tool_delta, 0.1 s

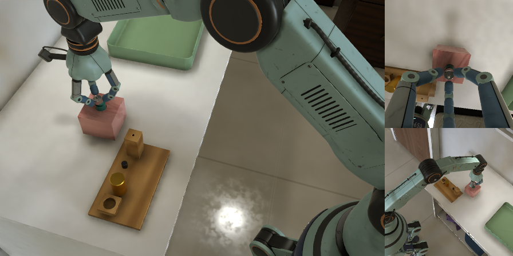R -193 622 553, 1 100 0, 57 0 82, 23, tips 0 -21 145, 16 9 145, -16 10 145. Base. Camera 733, 4 80 60, 100 -5 0

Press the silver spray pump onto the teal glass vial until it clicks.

R500500505500500500499t500501501i499500502m500500502
